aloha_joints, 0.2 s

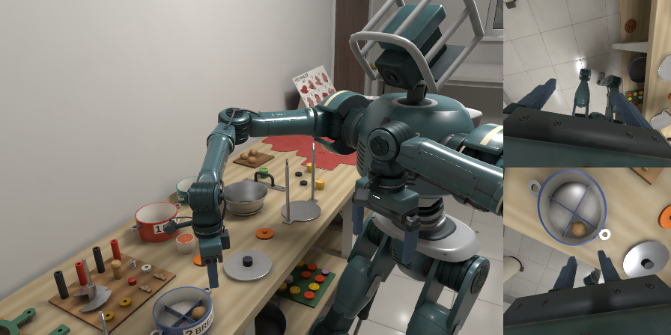R joints 96 23 -107 74 -81 77 73, 550 -118 915, 1 0 -100, -39 -92 -1, 40. L joints 103 49 -79 130 -70 100 -97, 314 161 1061, 0 0 -100, 0 -100 0, 110. Torso joints 382. Base. Camera 873 594 1526, -49 -78 -40, -83 55 -5
[1.799, 0.861, -1.383, 2.268, -1.220, 1.744, -1.687, 1.00, 1.680, 0.393, -1.867, 1.294, -1.407, 1.348, 1.272, 0.37, 0.382, 0.000, 0.000, 0.000]

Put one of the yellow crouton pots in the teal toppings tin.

[1.800, 0.861, -1.383, 2.269, -1.220, 1.745, -1.687, 1.00, 1.741, 0.490, -1.866, 1.575, -1.417, 1.357, 1.439, 0.48, 0.382, 0.000, 0.000, 0.000]
